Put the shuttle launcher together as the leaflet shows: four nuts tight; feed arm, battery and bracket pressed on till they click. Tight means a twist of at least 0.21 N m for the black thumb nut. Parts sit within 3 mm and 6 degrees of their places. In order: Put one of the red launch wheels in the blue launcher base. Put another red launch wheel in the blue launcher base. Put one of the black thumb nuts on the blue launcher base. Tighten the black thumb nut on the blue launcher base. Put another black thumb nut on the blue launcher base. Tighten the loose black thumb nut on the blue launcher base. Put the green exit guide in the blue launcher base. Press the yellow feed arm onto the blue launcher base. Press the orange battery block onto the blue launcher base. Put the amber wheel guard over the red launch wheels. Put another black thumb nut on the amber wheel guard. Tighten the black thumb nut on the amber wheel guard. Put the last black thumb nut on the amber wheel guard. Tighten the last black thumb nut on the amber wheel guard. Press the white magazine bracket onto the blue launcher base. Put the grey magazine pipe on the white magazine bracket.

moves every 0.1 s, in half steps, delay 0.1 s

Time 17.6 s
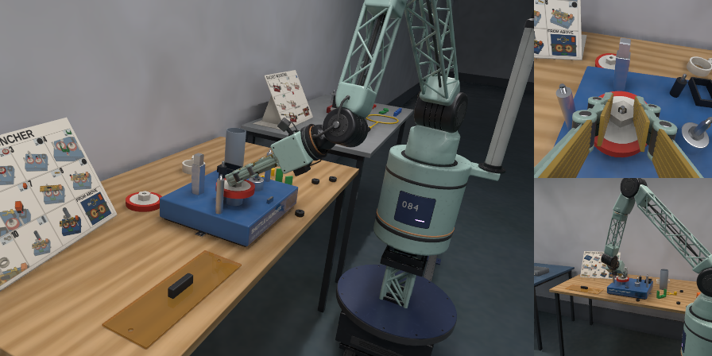C521 R489604525426557536544500590032e581446529

hold
hold
hold
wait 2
R501492498
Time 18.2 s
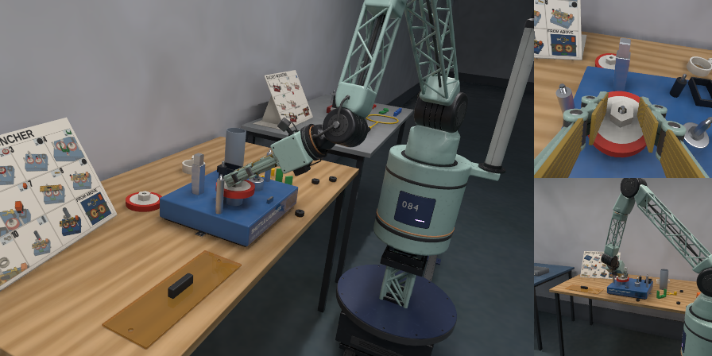C521 R489604525426557536544500590048e581446529

R498480499
R496462500499500497500
R489448504
R473436509498500495500
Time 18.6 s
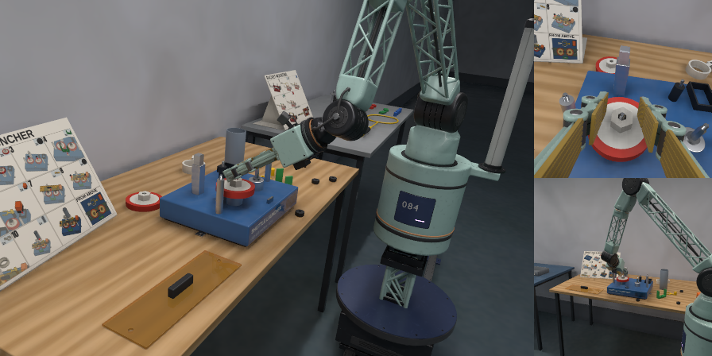C521 R489598525427558536544500590048e583443531

R453434514496500491506
R427440521493502487500
R406450527490502484500
R385470532490500479500
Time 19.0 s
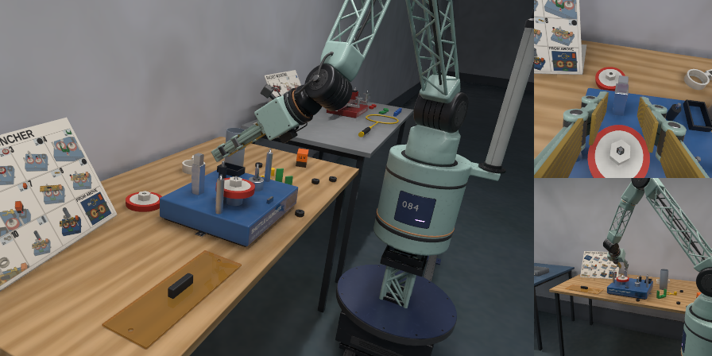C521 R477585528432564535545499589048e584435543

R377490535488500478500
R376518532488500480500
R383540533487498482500
R393566531488498485500
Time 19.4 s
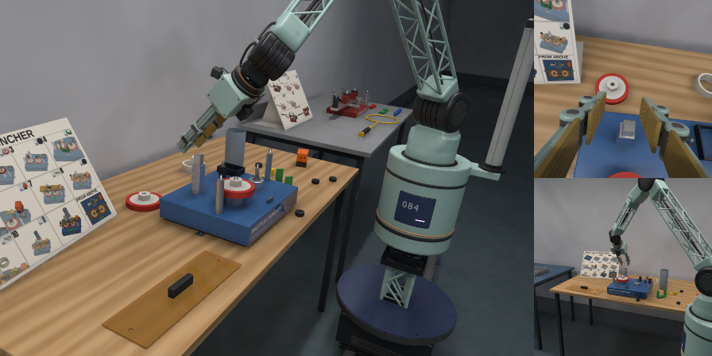C521 R453585535444577531546498589054e571436556

R401586528488498487500
R410598524490498488500
R419598524492498489500
R431586521491498491500
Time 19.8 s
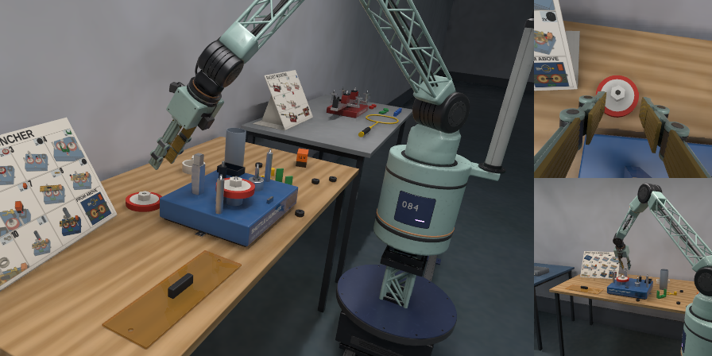C521 R432602540455585526546498589054e552450560

R447572516491498496500
R465548512494498499500
R479532505497498501500
R494516504
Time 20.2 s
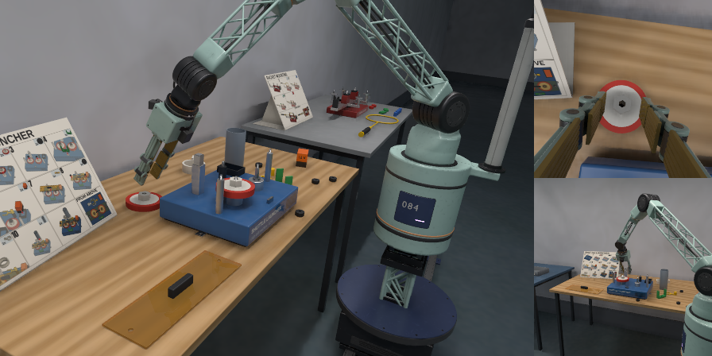C521 R422615543459589522546499589054e539463562

R499508502
hold
hold
R499510502
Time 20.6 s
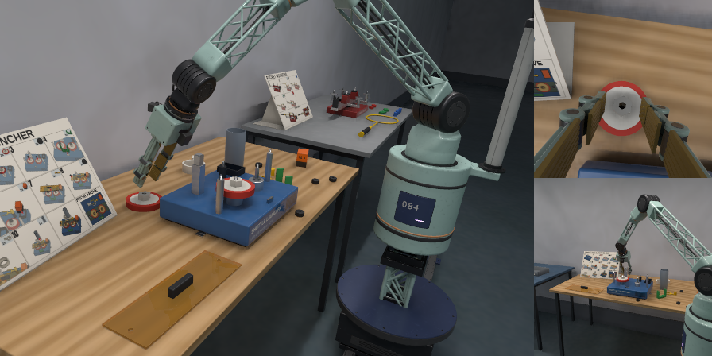C521 R422617544459588522546500589054e537464562

R496520503
R494536504
R491544504
R490546506
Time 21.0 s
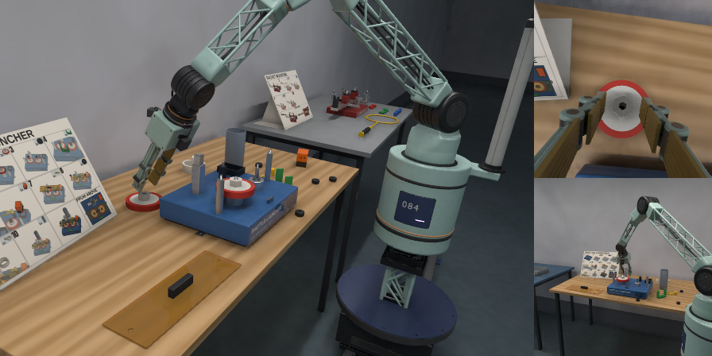C521 R421622544459589522546500589054e536467562

R493542505
R495526502
R497516501499500502460
R499506502499500502460
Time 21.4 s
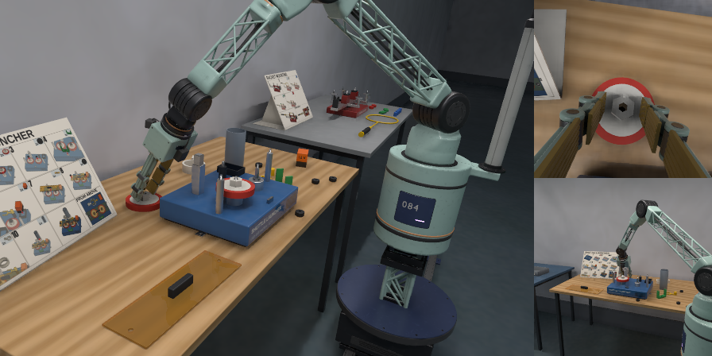C521 R419629545459589522546500589054e532472561

R500502500499500502460
R500500500500498500460
R500500500500500500463
hold
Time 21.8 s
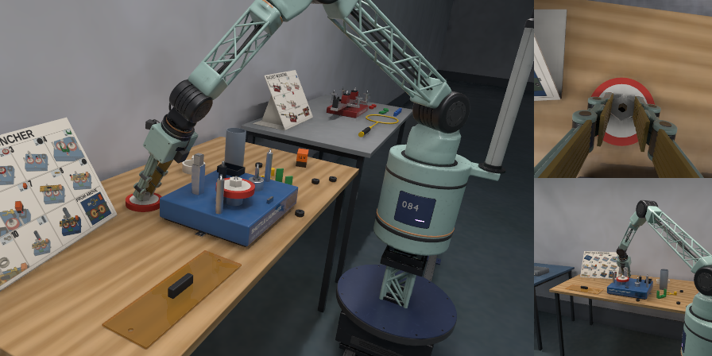C521 R419630545458588521546500589032e532472562

hold
hold
R500492500
R500480500
R503458499
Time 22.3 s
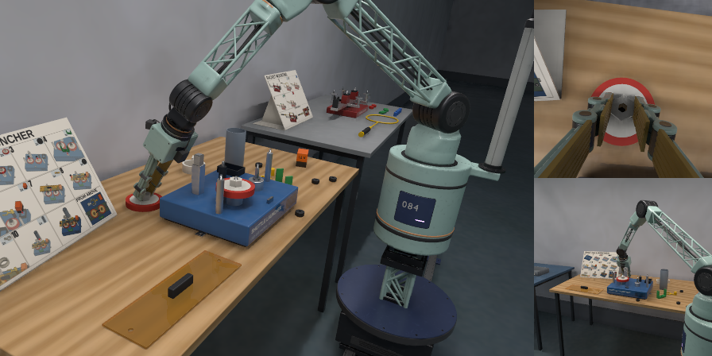C521 R419629545458588521546500589032e532472562

R506442501
R515418501
R526402502
R540390505501500498500
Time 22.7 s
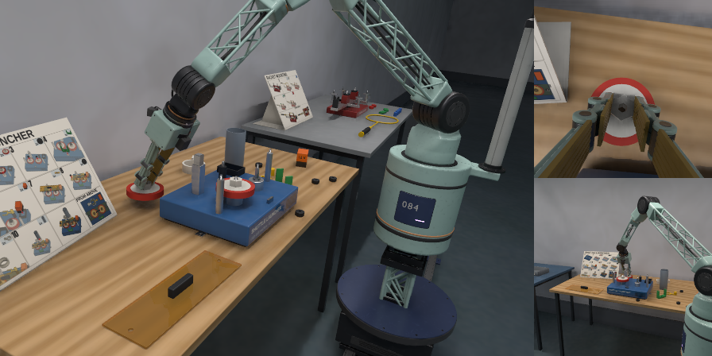C521 R420618545458588521546501589032e537465563

R550386507
R563382509
R572382509502500496500
R580396511
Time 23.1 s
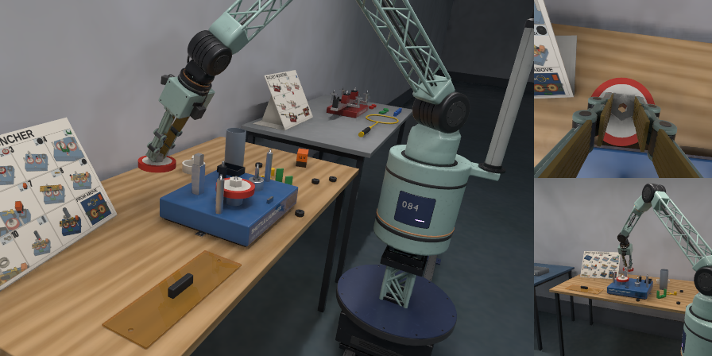C521 R431595546457588521545501589032e551447568

R589412511
R601436513
R614454513502500496500
R624478516
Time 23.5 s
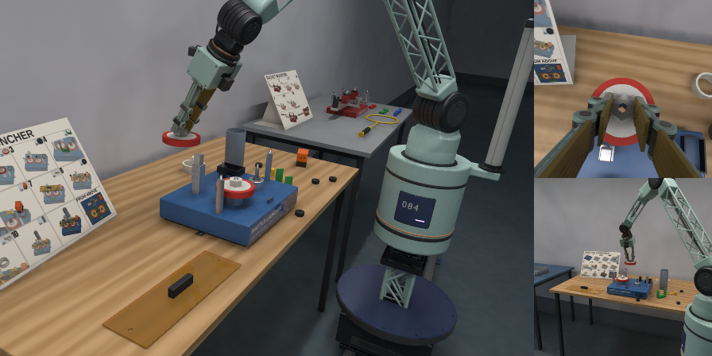C521 R446578548457588520544501590032e570430573

R632492517500500496500
R637502517
R636508519
R624518516
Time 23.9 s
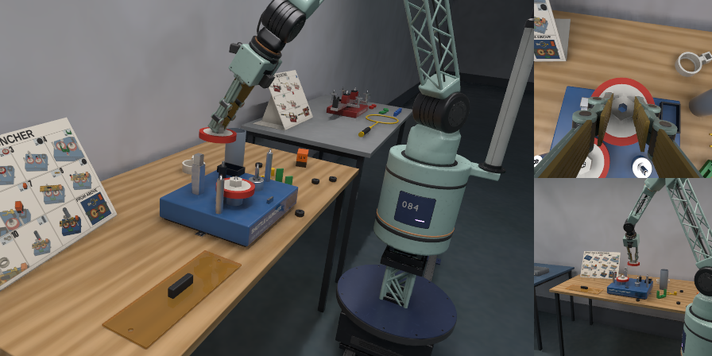C521 R476573552455587519543502590032e588418578

R607528514
R582542510
R558548509501500494500
R533550505
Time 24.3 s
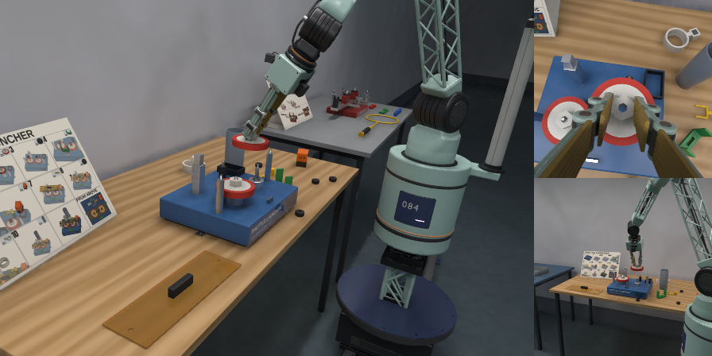C521 R497577554456587519543502590032e598413579

R516546504
R504536500
R500522500
R502508501
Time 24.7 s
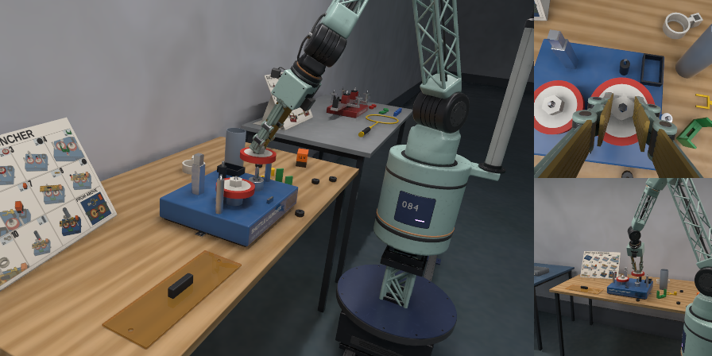C521 R503588555458588520543500590032e594416575

hold
hold
hold
R500502500
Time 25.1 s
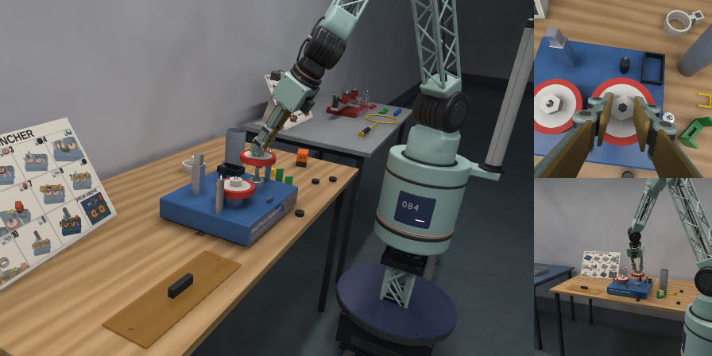C521 R503589555458589520543501590032e593416575

R501506498502500501500
R502510496
R502512496
R500510500
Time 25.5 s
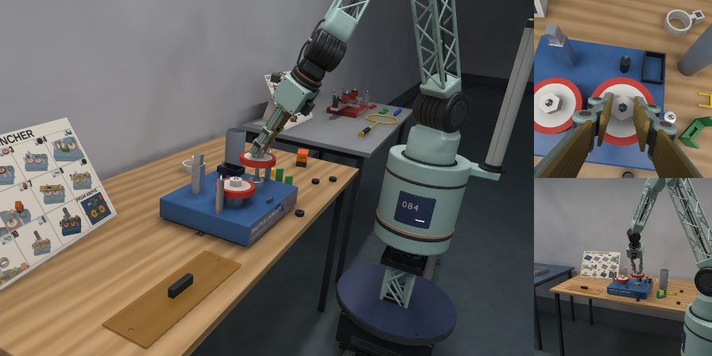C521 R503591555458588520543500590032e593417574

R502510501
R502510501
R500512500
R500512500
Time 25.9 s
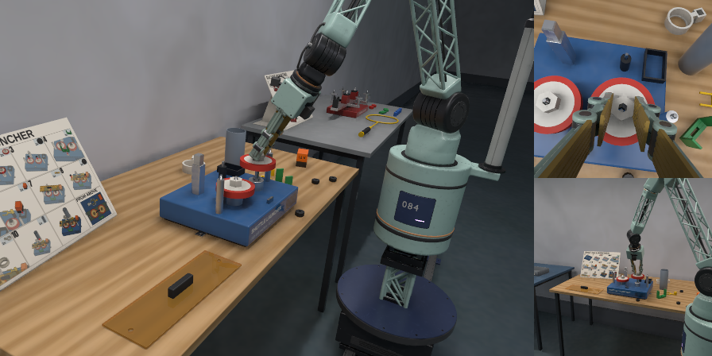C521 R503593555457588520543500590032e591418573

R500510500
R500510500
R500512500
R501512498
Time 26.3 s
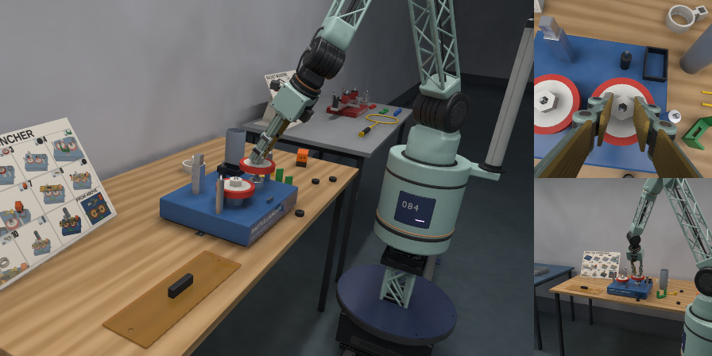C521 R503596555458588520543500590032e589419571

R500510500
R500510500
R500510500
R500510500
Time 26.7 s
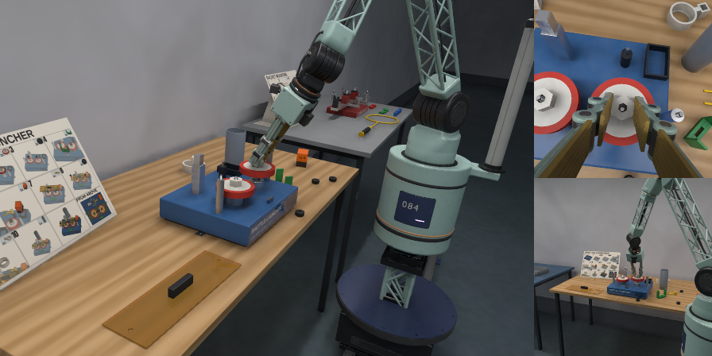C521 R503598555458588520543500590032e587421570

R500510500
R500512500
R500512500
R500512500
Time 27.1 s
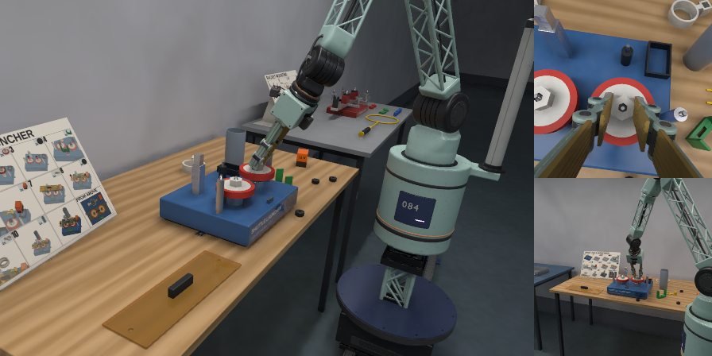C521 R503601555457588520543500590032e586422569

R500510500
R500510500
R500510500
R500512500
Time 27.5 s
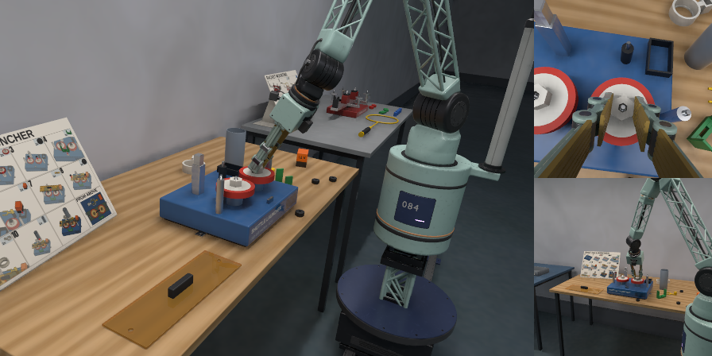C521 R503603555458588520543500590032e584423568

hold
R500500500
hold
hold
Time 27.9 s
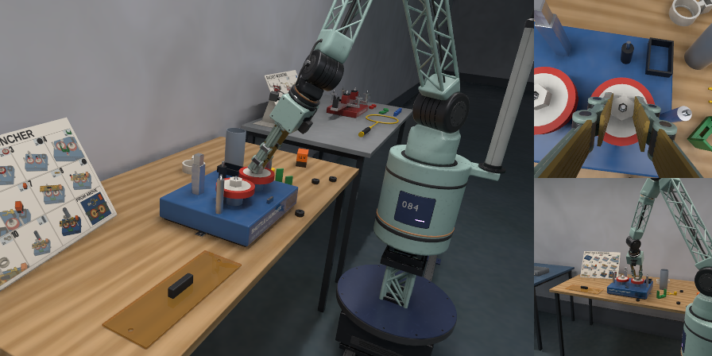C521 R503603555457588520543500590032e584423568

hold
hold
hold
R500500500500500500516
hold
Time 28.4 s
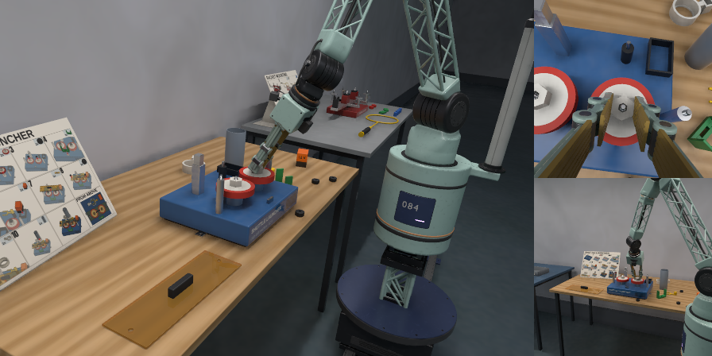C521 R503603555457588520543500590032e584423568

hold
hold
hold
hold
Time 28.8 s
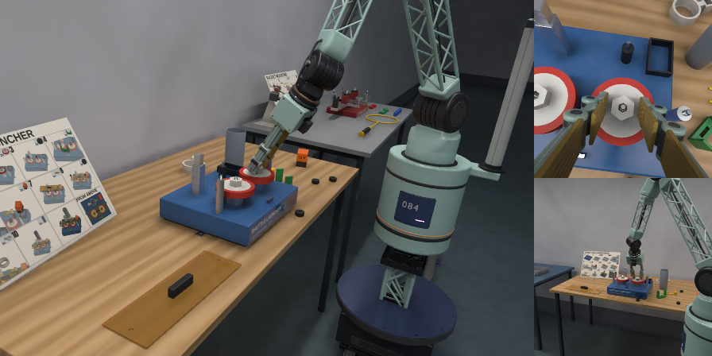C521 R503603555457588520543500590048e584423568

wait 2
R500490500
R500476500
R500454500
R500440500
R499430502
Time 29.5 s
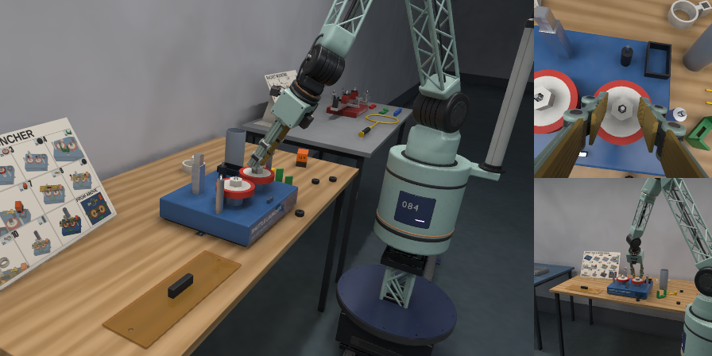C521 R503598555457588520543500590048e587421570

R500432500
R500448500
R500468500
R497486501
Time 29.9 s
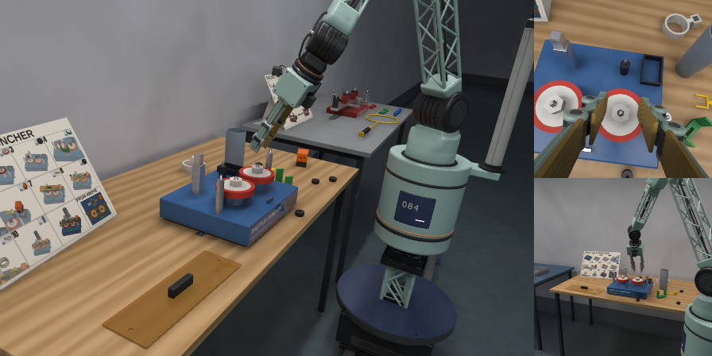C521 R503585555457588520543501590048e597414577

hold
hold
hold
hold
B495500500
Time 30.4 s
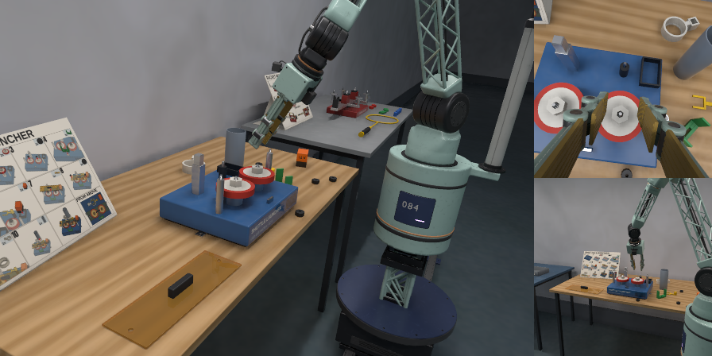C521 R503583555457588520543500590048e598414577

B485500500
B474499500
B464499500
R500500500 B455500500
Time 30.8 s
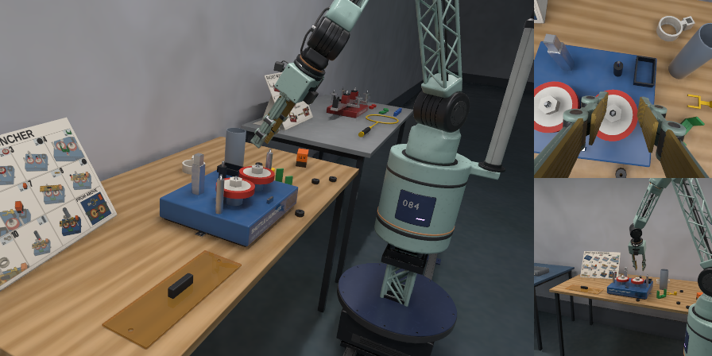C521 R505583560458588521543500590048e600414582

B447500500
B442499500
B438499500
B435500500
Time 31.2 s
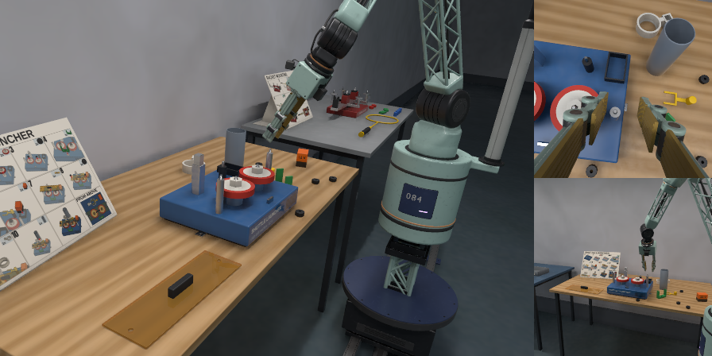C521 R514583579458588520543500590048e609414601

B434500500
B435499500
B438499500
B443500500
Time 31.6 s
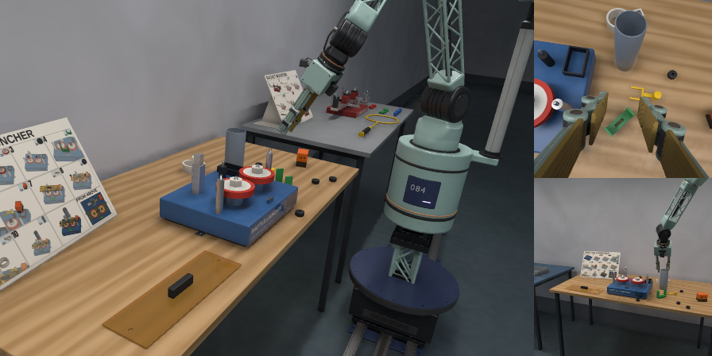C521 R526583603457588520543500590048e621414626

B450500500
B458500500
B466500500
B476499500
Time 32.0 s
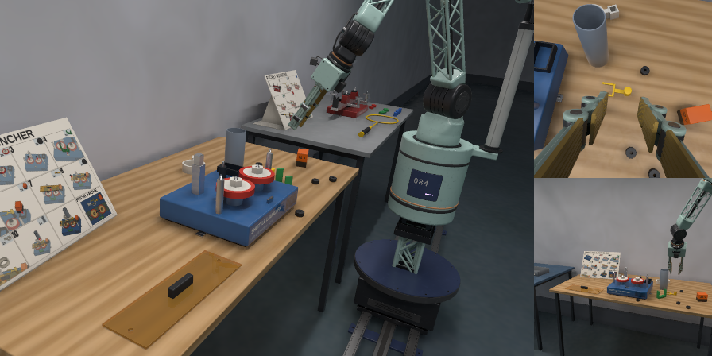C521 R536583623457588520543501590048e631414645

B487499500
hold
hold
hold
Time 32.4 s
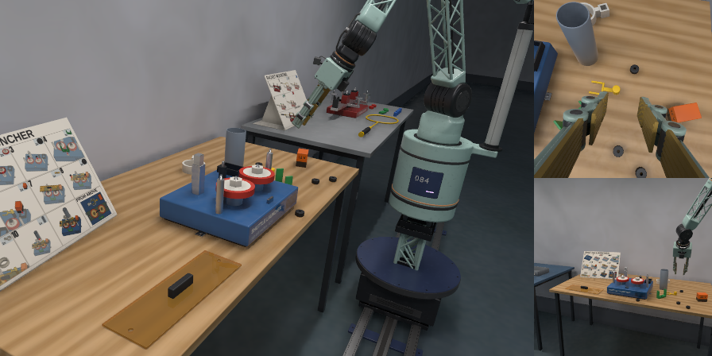C521 R539583629457588520543501590048e634414651

hold
hold
R505510498499496497500
R511520496496492494500
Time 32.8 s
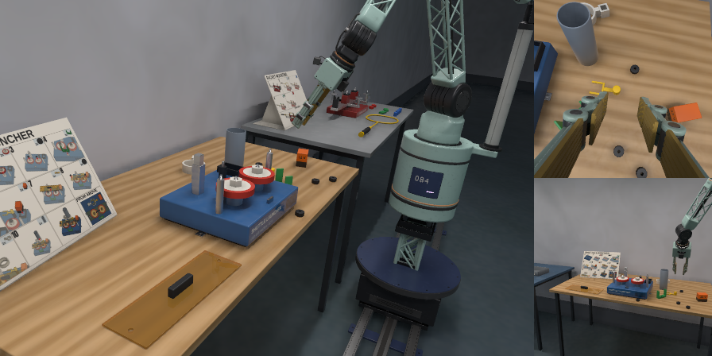C521 R539583628458588520543500590048e633414651

R519538494494486486500
R526552493492480480500
R530562490493476479500
R531560491493476479500
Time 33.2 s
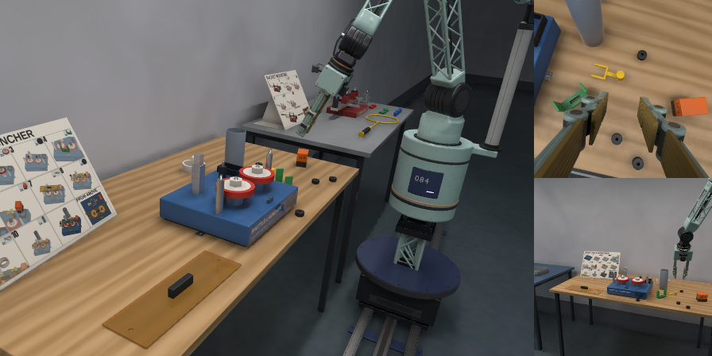C521 R543592627465593513533499595048e630415651

R531558491493476479500
R530558490493476479500
R530558490494478477500
R530556490494478477500
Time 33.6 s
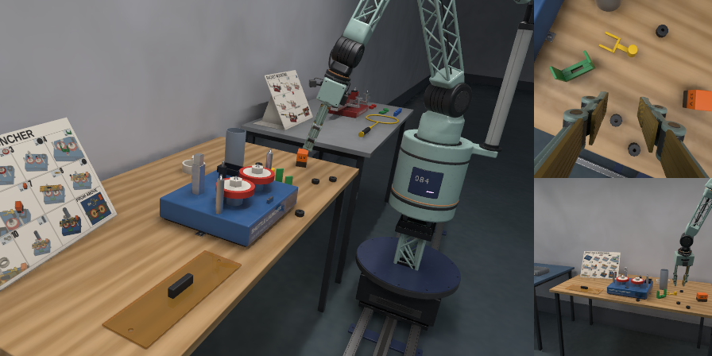C521 R549602625475597505518499598048e622419651

R530556490496478478500
R531560491496476476500
R531560491498478477500
R523544494498482481500
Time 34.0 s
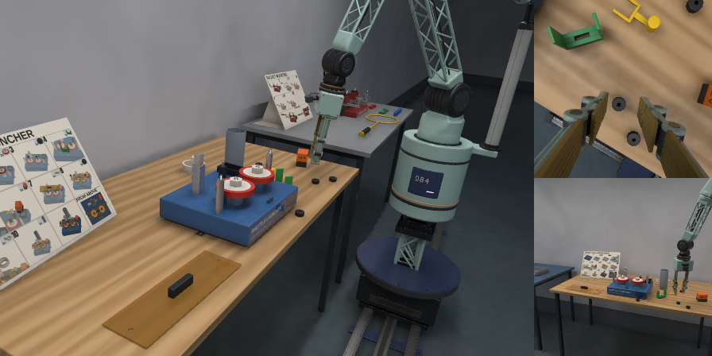C521 R556616623492600501500499600048e612425648

R516526495497488487500
hold
R503504499
hold
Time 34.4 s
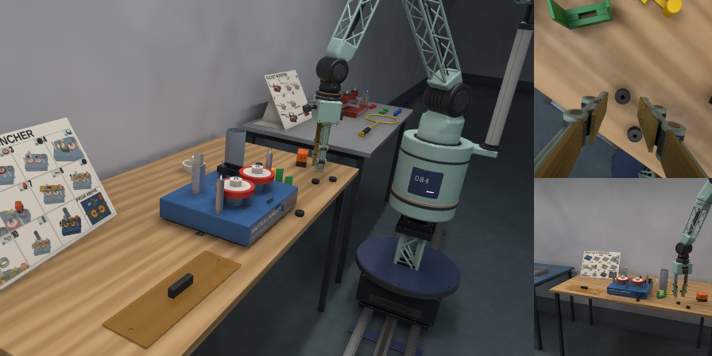C521 R558621623500600500492500600048e605430646

hold
R500506500
R500514500
R502528501501500498500
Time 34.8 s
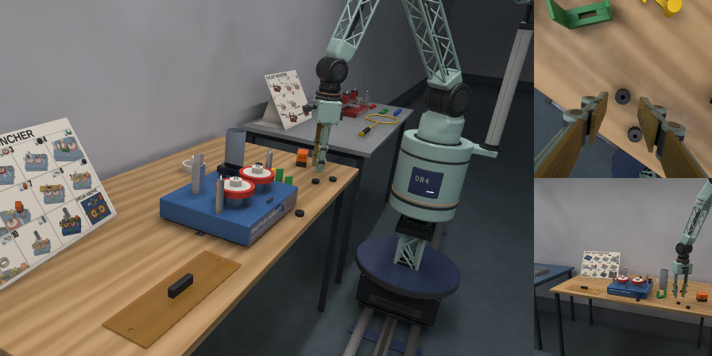C521 R558622623500600500493500600048e605431646

R502536501
R501542498
R503542499
R502536501
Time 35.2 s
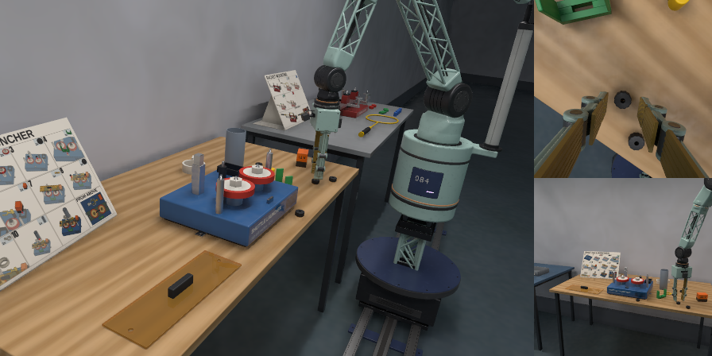C521 R559629622501600500493500600048e600435644

R502526501
R500518500
R500510500500500500460
R500504500500500500460
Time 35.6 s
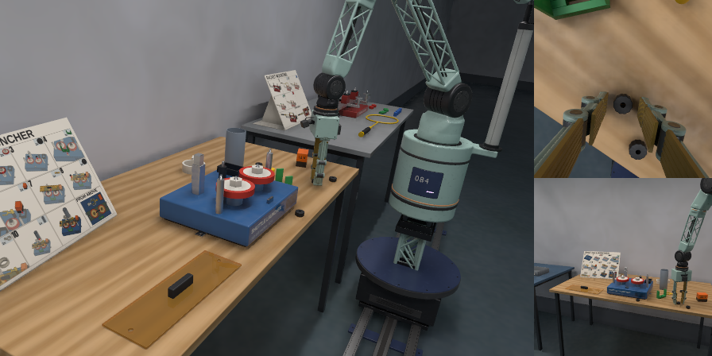C521 R559635623501600500493500600048e595439641

R500500500500500500460
R500500500500500500460
R500500500499500502471
hold
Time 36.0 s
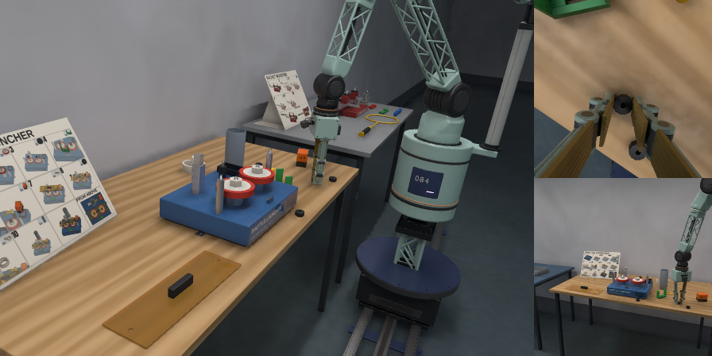C521 R559635623501600500493500600028e595440641

hold
hold
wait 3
R500490500
R499480497
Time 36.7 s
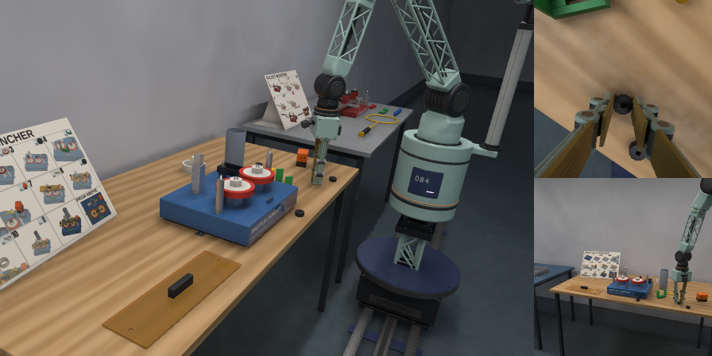C521 R559635623500600500493500600028e595440641

R494464490500498500500
R484452478
R473438464501496498500
R460430446501494498500
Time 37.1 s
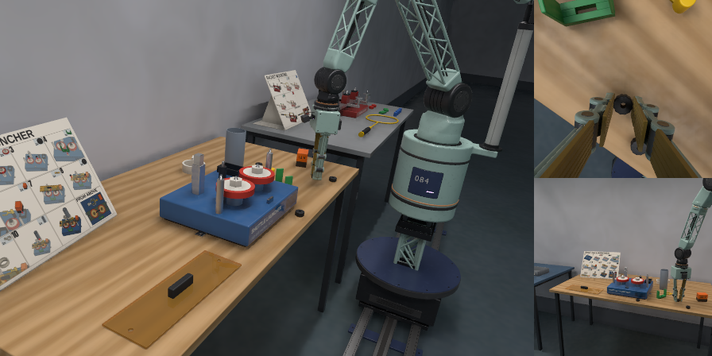C521 R558630621500600500492500600028e600435643

R447426426501492498500
R439428413501492498500
R431430405500492500500
R430430404497490501500
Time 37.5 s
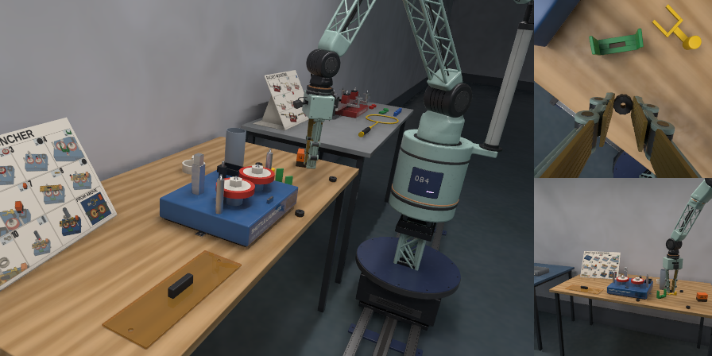C521 R547613607501600501487499599028e606432640

R430430404497490501500
R431432402496490503500
R429438401496490503500
R427442400496490503500
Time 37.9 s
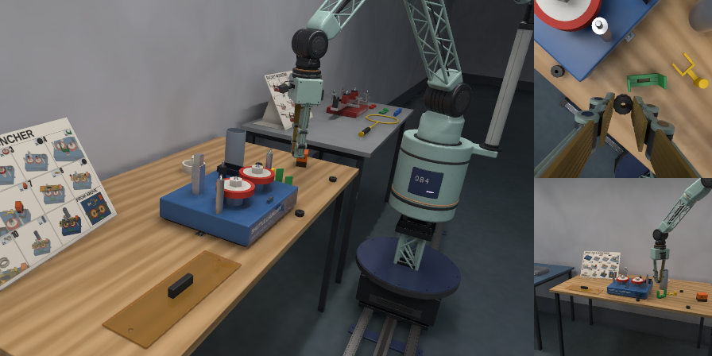C521 R533598587501600502480499598028e606435634

R426456398497490501500
R423470394497490501500
R421490391496488503500
R419502390496488503500
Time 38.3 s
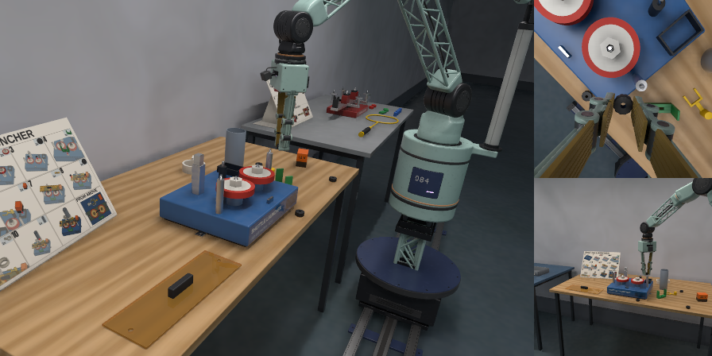C521 R518588566502600502473499596028e600444624

R419514390496490504500
R423520392496490504500
R426524398496490504500
R431528407496490504500
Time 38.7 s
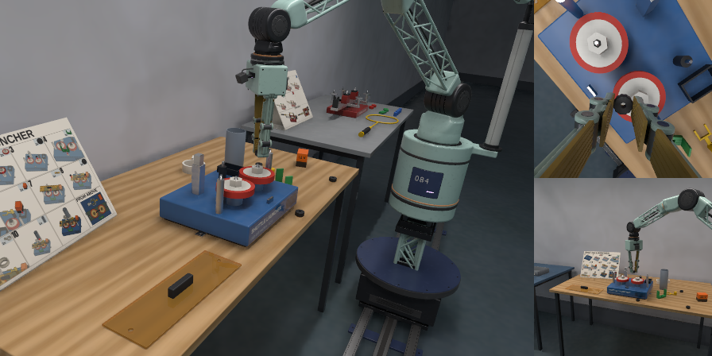C521 R501588544502600502465499594028e588465610

R443528422496492504500
R458526441496494504500
R473522464
R485520481
